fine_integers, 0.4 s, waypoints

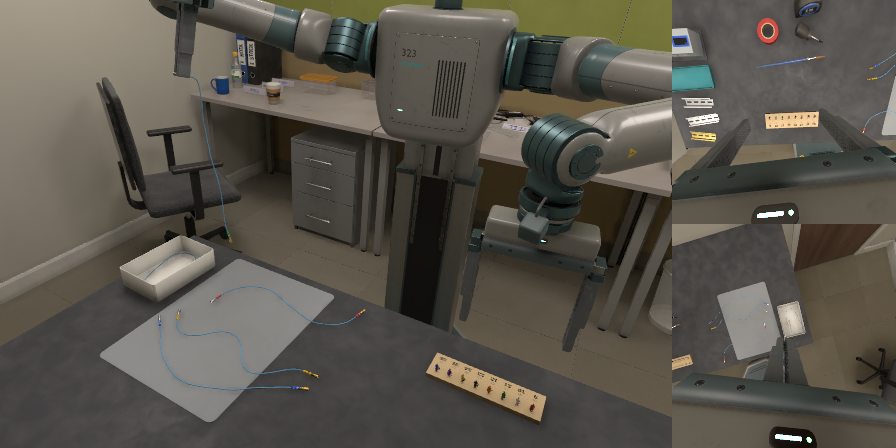R 482 -408 472, 21 -9 -97, -50 -86 -3, 4. L 640 279 222, 0 0 -100, 0 -100 0, 128. Camera 1211 253 659, -80 -36 -49, -42 91 2
48156,-40784,47176,29819,-8092,3577,450,63988,27945,22177,31391,-14,15,12800

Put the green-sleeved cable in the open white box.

49291,-46635,47101,29741,-8124,3034,0,63991,27953,22177,31390,-15,11,12800
